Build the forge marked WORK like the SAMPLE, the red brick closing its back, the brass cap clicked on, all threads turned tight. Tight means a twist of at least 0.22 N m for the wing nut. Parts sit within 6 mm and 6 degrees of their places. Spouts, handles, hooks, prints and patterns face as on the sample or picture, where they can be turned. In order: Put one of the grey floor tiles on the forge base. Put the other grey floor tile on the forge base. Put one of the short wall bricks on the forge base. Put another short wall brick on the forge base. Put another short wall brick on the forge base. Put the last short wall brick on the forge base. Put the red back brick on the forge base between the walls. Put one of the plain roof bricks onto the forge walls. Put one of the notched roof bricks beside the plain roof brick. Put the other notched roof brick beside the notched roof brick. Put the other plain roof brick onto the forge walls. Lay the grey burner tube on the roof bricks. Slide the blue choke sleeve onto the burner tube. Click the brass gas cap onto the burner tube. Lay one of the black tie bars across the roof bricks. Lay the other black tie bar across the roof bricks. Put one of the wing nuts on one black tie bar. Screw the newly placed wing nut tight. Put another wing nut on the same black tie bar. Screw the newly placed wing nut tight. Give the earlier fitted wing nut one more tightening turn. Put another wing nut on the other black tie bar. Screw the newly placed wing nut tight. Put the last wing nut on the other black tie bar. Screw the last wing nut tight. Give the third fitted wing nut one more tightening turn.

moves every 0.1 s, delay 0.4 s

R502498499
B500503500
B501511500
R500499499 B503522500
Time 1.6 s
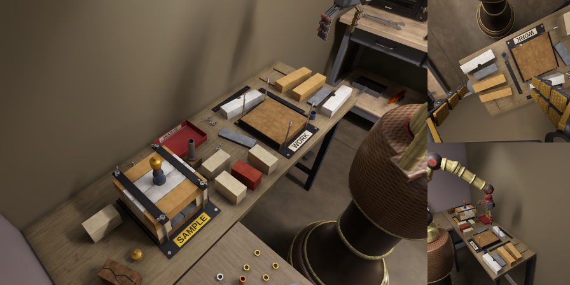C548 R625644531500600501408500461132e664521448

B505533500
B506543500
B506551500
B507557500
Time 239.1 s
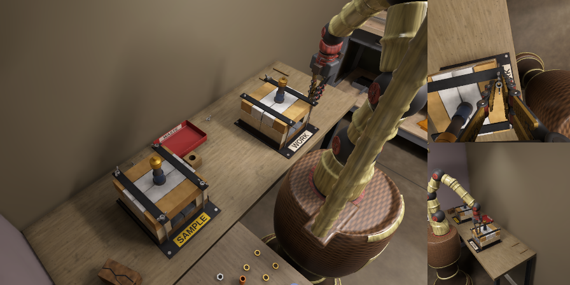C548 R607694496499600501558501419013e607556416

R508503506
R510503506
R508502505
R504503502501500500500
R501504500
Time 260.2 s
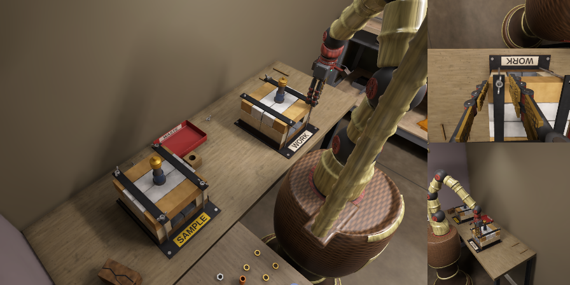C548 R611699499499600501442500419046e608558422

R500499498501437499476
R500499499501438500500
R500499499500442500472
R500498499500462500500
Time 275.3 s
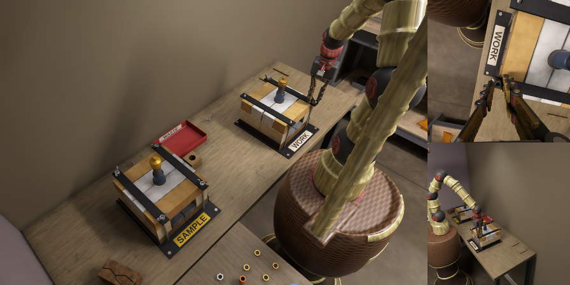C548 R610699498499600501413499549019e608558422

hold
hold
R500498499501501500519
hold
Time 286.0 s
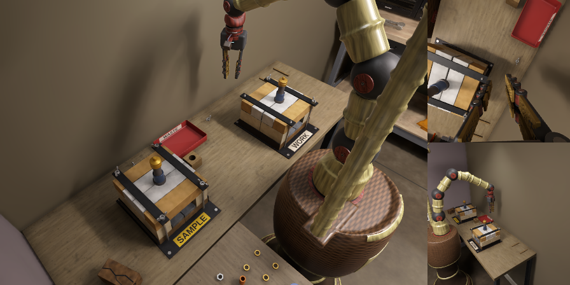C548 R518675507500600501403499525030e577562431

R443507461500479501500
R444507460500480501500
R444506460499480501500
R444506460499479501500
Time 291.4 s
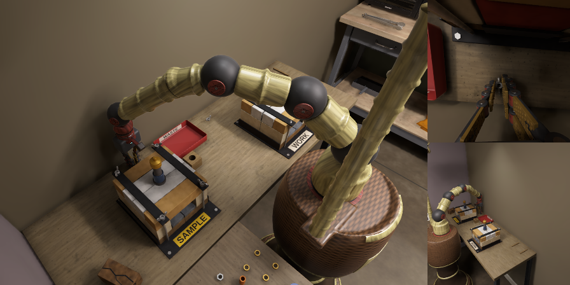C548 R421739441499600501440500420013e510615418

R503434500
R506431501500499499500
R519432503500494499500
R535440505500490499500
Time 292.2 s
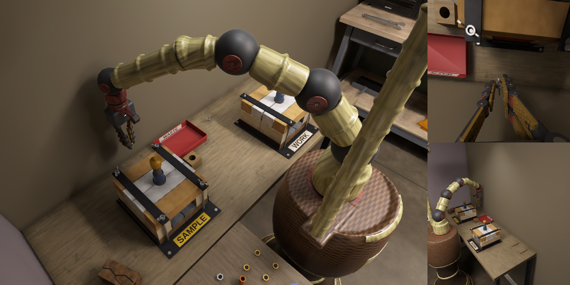C548 R424702441498600501443500418013e521594415

R570485511500479498500
R571488511500479498500
R573492510500479498500
R573493510500479499500
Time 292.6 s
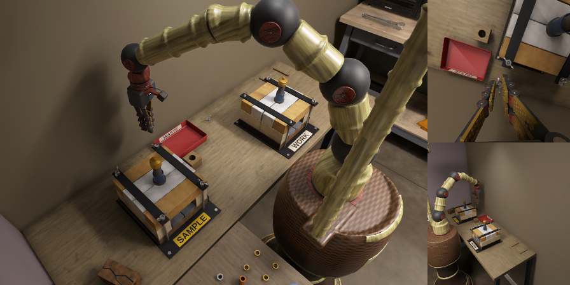C548 R447685445497600501463500407013e542574414

R573495510500479499500
R573496511500479499500
R573497511500479498500
R573497511500478498500
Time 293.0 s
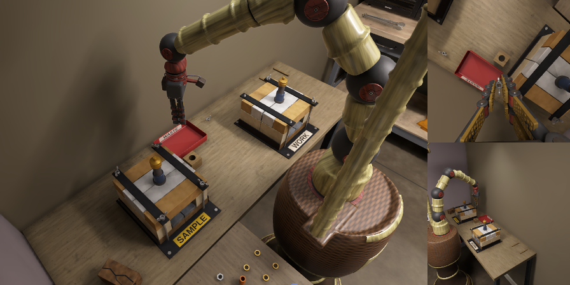C548 R475680449497600501492501400013e563562412

R573497511500478498500
R573498511501479499500
R573499510501479499500
R573501510501479498500
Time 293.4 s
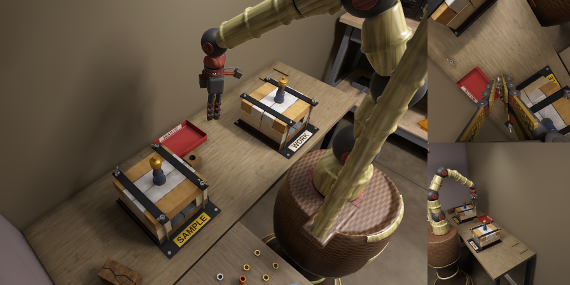C548 R505679453497600500522501402013e584555407

R572504510500479498500
R569507511500479498500
R564510510500481498500
R557513508501483498500
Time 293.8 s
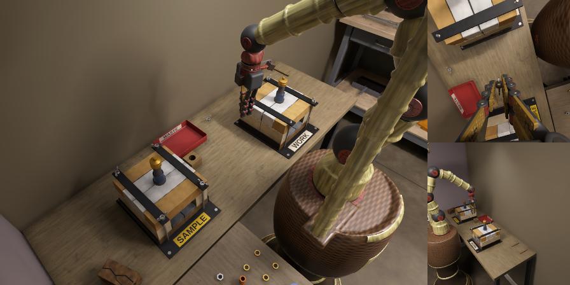C548 R534678457497600500550502414013e602553398

R546518506501487499500
R536522504501490499500
R522524503501494499500
R512522502500496499500
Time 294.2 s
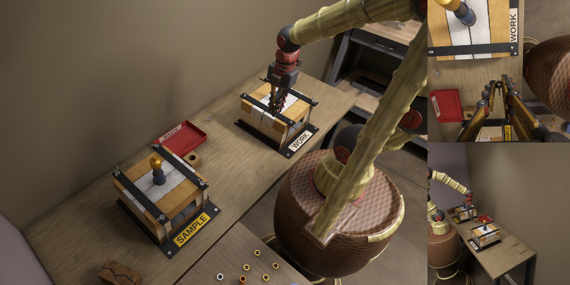C548 R562681461498600499573501432013e609553389

R505513501
R503504500
hold
hold
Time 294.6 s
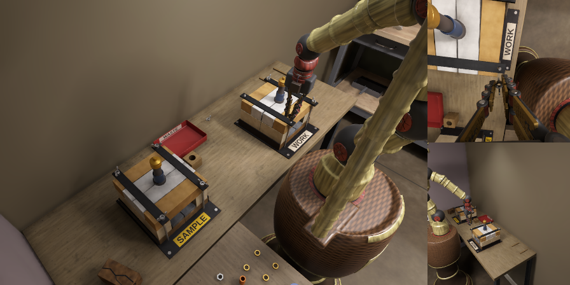C548 R577690463498600500582502443013e608554389

R503501504501500500500
R505504509
R507505510
R506504508
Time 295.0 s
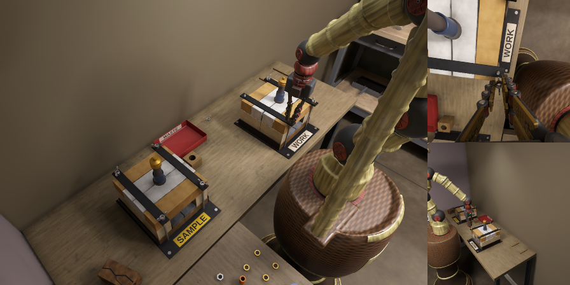C548 R578694463499600500583501445013e607554392

R504504504
R502504501
R501504499
R501504499
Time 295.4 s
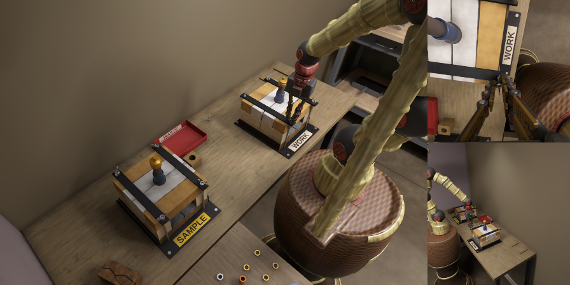C548 R580695466499600500583501444013e606554395

R501504499
R501504500
hold
hold
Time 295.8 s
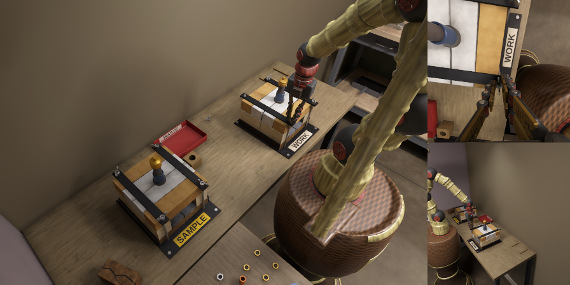C548 R580698467499600501583501445013e605555397

R501502499500524500500
R501502499500548500500
R501502499499560500500
R501502499499561500500
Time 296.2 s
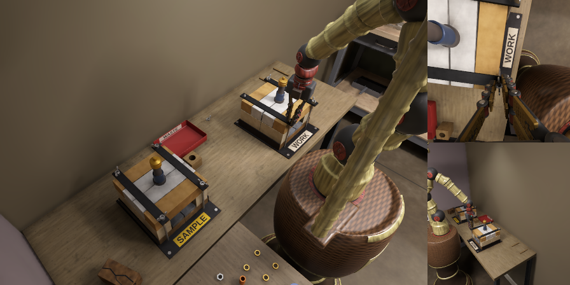C548 R580699468499600501583502445013e605555398

R501502499499561500500
R501502499499561501500
R501502499499561501500
R501502499499561501500
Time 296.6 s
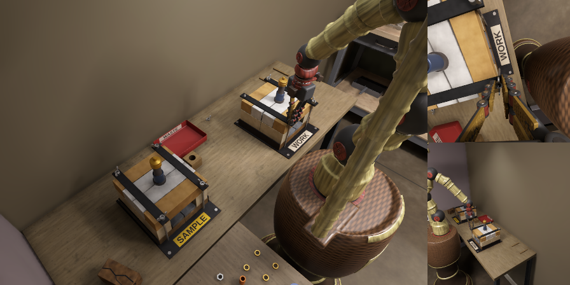C548 R580699468499600501543502410013e605555398

R501502499499561500500
R501502499499561500500
R501502499499561501500
R500502499500561501500
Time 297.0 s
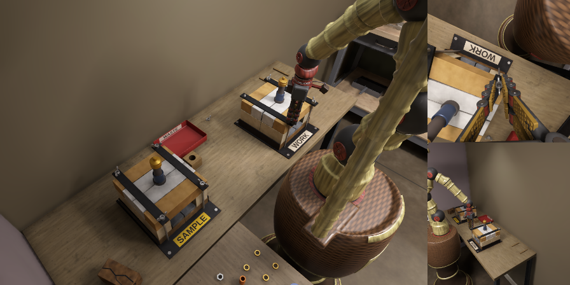C548 R580699468499600501460501408013e605555398

R500502499500561501500
R500501499499561501500
R500501499499561501500
R500501499500561501500
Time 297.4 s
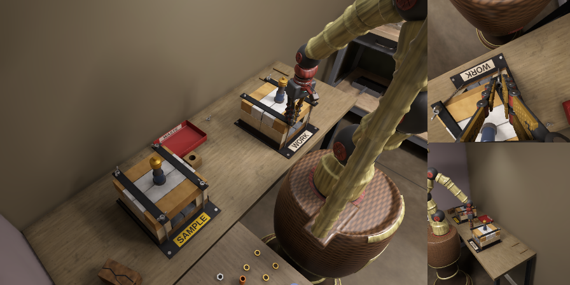C548 R581699467500600501404500471013e605555399

R501501500500561501500
R501500500500561501500
R501499500500561500500
R501499500500561500500
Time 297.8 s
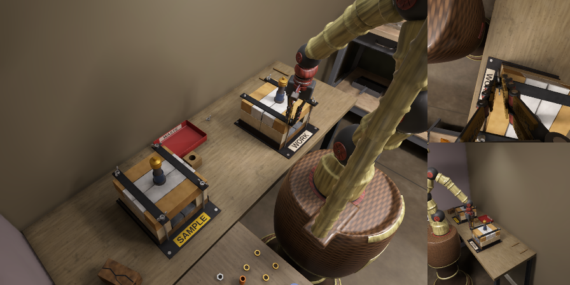C548 R581699467499600501415499553013e605555399

R501498500500561501500
R501497500500560501500
R501497500499560500500
R501496500499556500500
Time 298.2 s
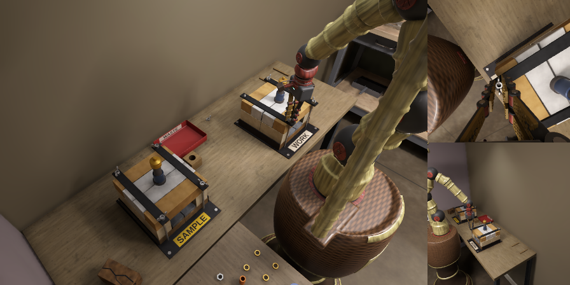C548 R580699467499600501485499599013e605555399

R501496500500537501500
hold
hold
R502496500500500500500
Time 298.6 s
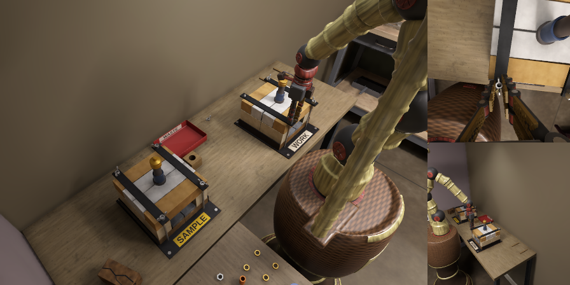C548 R580699467499600501566500575013e605555399

hold
hold
R501499500
hold
hold
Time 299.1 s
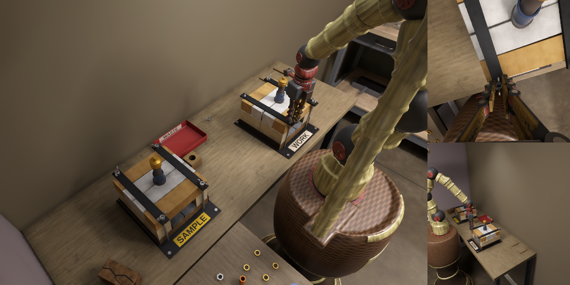C548 R580699467499600501586500550013e605554398

hold
R501499499500500500533
hold
hold
hold
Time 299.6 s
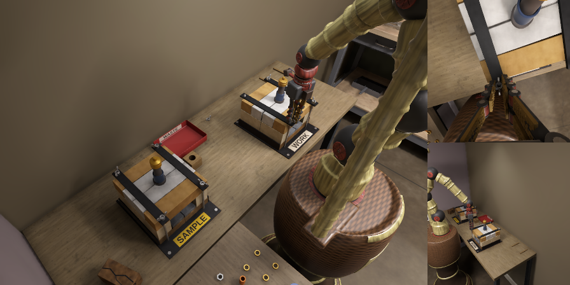C548 R580699467499600501586500550013e605554399

hold
hold
R502499500
hold
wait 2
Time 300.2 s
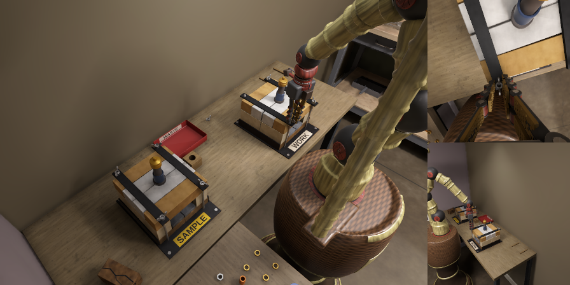C548 R580699467499600501586500550018e605554399

R501498499500498500500
R501497499500480500500
R501497499500456500500
R501497499501441500500
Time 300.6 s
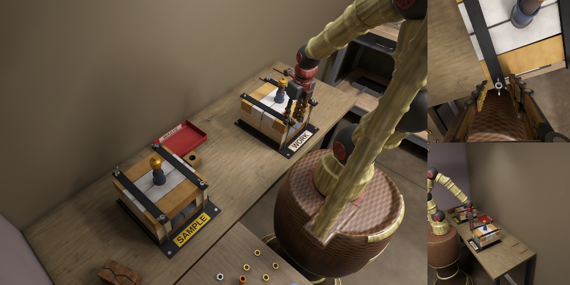C548 R580699467499600501586500550046e605554399

R501498500501438500500
R501499500500437500500
R501499500500437500500
R501499499500437500500
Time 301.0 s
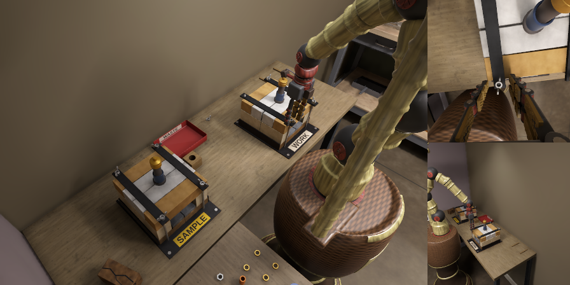C548 R580699467499600501568500573046e605554398

R501499499500437500500
R501499499500437500500
R501499500501438501500
R501499500501438501500
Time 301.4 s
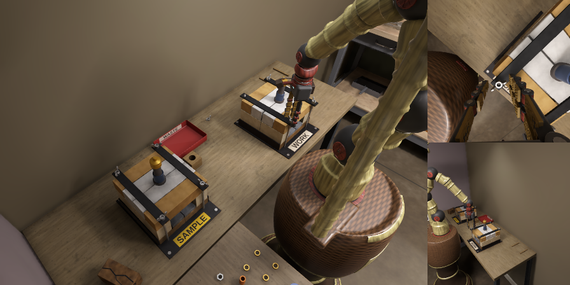C548 R580698467499600501485499599046e605554398

R502499499500437500500
R501499499500437499500
R501499500501437500500
R501499500501437500500
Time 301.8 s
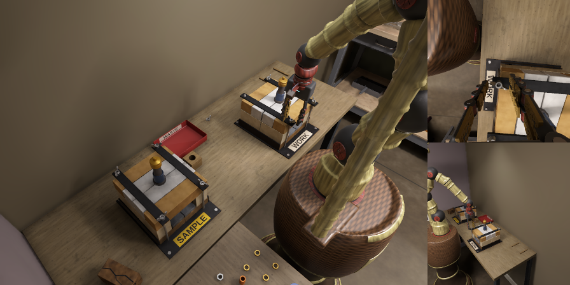C548 R580699467499600501413499550046e605554398

R501499499501437500500
R501499499500437500500
R501499500500438500500
R501499500501438500500
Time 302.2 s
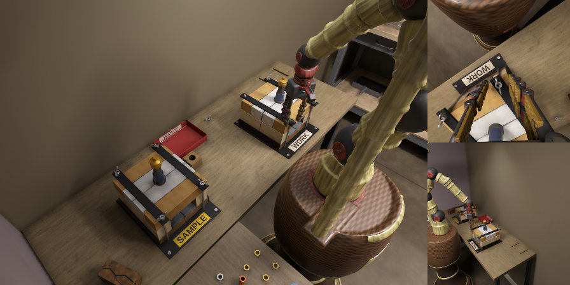C548 R580699467499600501407499463046e605554398

R501499500501437500500
R501499499500437500500
R501499499500437500500
R501499500501437500500
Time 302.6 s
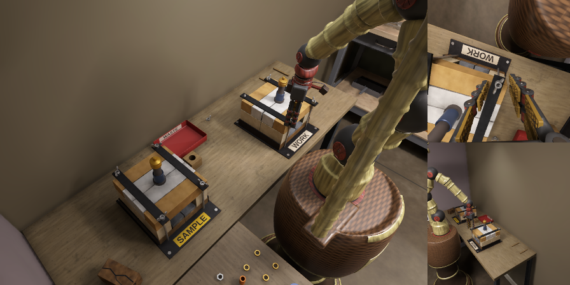C548 R580699467499600501471500404046e605554399

R501499499501437500476
R501499499501438500500
R501499499500439500471
R501498500500458500500
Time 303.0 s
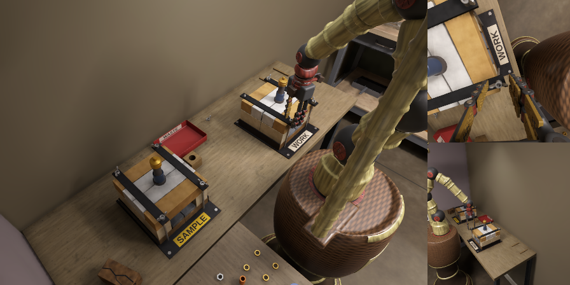C548 R580699467499600500557501418046e604554399

R501498500500481500500
hold
hold
hold
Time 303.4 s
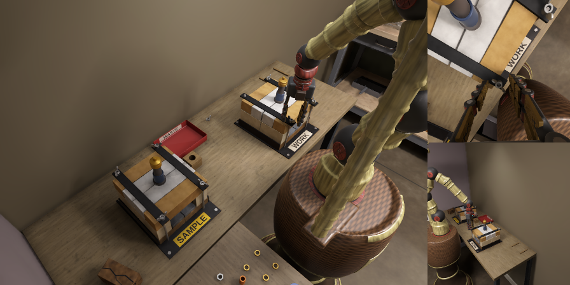C548 R580699467499600501600501493045e605554399

hold
hold
hold
hold
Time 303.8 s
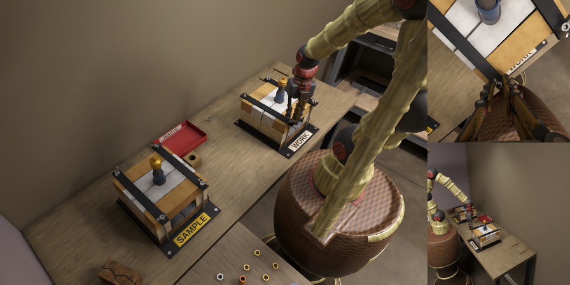C548 R581699467499600501600500510017e605554399

R500499499
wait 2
R500499499500525501482
R500499499500550501500
R501499500500562500500
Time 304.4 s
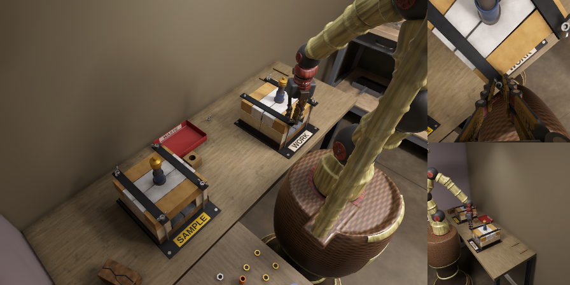C548 R580699467499600501600500509017e605554399

R501499500499563500500
R500499500499563500500
R501499499500563500500
R501499499500562500500
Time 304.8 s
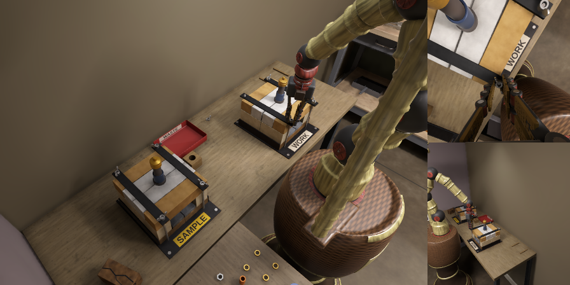C548 R580699467499600501594501465017e605554398

R501499499499562500500
R501499499499563500500
R501499498499563500500
R501499498499563501500
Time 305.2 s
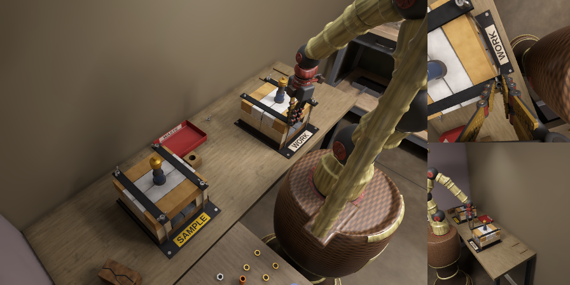C548 R580699467499600501531502405014e605554399

R501499498499563501500
R500498498499563501500
R500498498499563501500
R500498498499563501500
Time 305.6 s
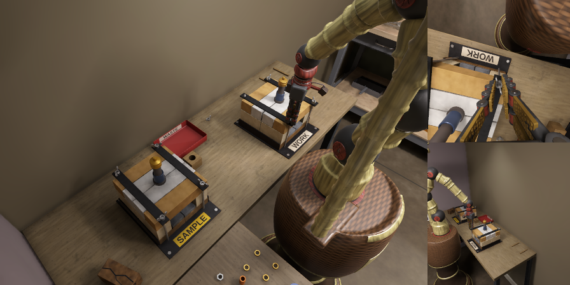C548 R580699468499600501446501416013e604554399

R500498498499563501500
R500498498499563501500
R500498498499563501500
R500498499499563501500
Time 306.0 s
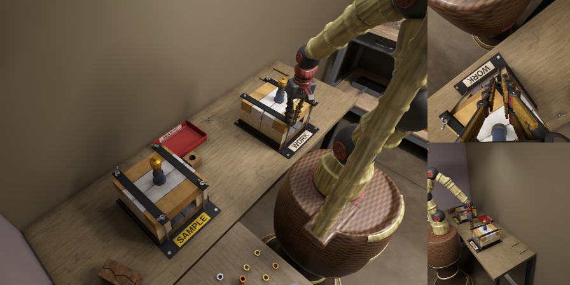C548 R581699468499600501400500490013e604554399

R500498499500563501500
R500498499500563500500
R500498499500563500500
R500498499500563501500
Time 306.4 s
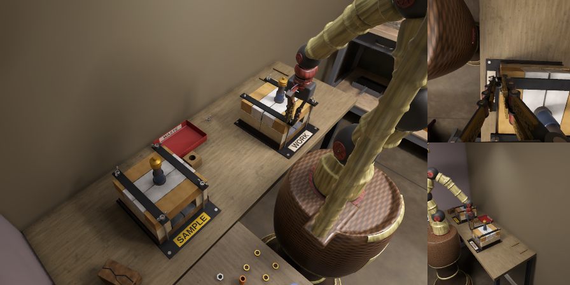C548 R581699467499600501430499572013e604554399

R500498499500562501528
R500498499499562500500
R500498499499559500533
R500498499500538501500
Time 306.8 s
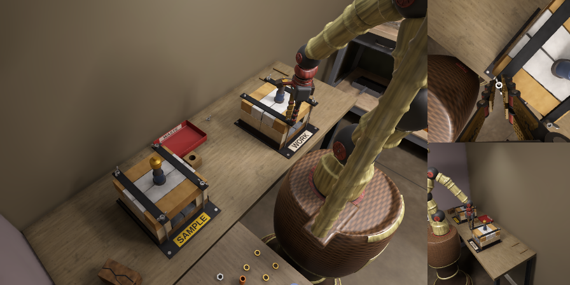C548 R581699467499600501513499599013e604554399

R501498499500515501500
R501498499500503500500
hold
hold
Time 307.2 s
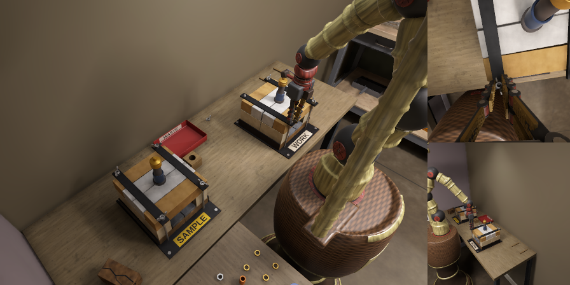C548 R580699467499600501582500557015e604554399

hold
hold
hold
hold
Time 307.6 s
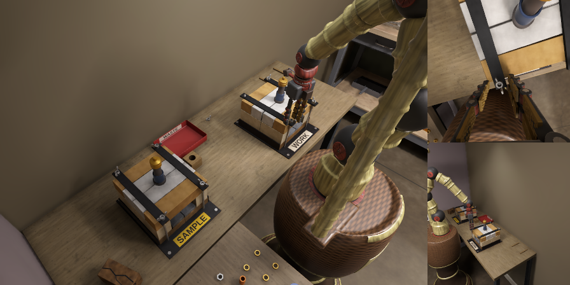C548 R580699467499600501586500552045e604554399

R501499500500475500500
R501499500500450500500
R501499499501438500500
R501499499501437500500
R501499499500437500500
R501499500500437500500
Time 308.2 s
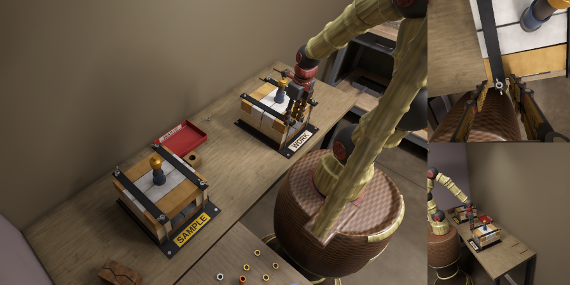C548 R580699467499600501572500570046e604554399

R501498500500437500500
R501498500501437500500
R501498499501438500500
R501499499500438500500
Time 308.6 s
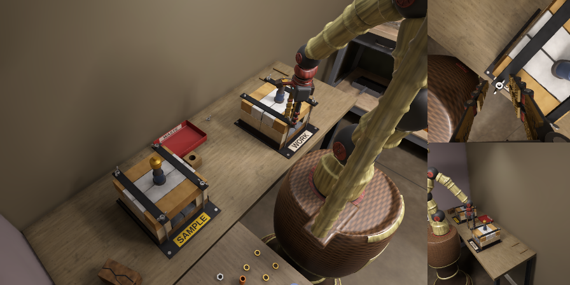C548 R580699467499600501490499600046e604554399

R501499499500437500500
R501499500500437500500
R502499500500437500500
R502499500500437500500e500502500
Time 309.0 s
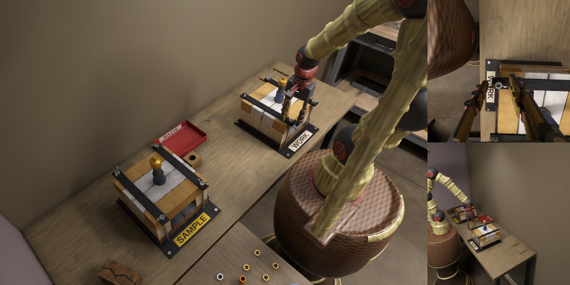C548 R580699467499600501416499554046e604554399

R501499499501437500500
R501498499501437500500
R501498499501438500500
R501499500500438500500
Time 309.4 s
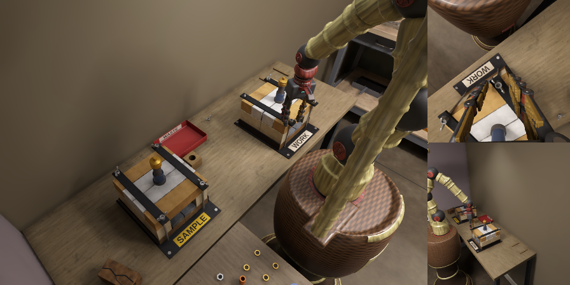C548 R580699467499600501405499468046e604554399

R501499500500437500500
R501499500500437500500
R501499499501437500500
R501499499501437500500
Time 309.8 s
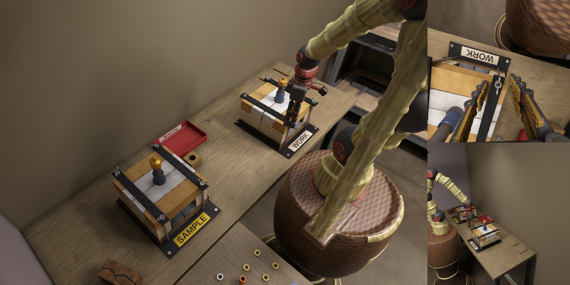C548 R580699467499600501466501406046e605555398

R501498499501437500500
R501498500500438500476
R501499500500438500500
R501499500500441500472
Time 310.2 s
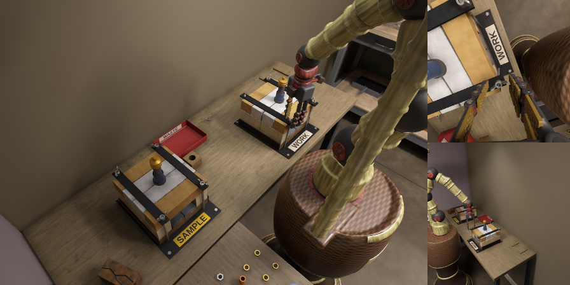C548 R580699467499600501553501415046e605555399

R501499499501462500500
R501498499501485501500
hold
hold
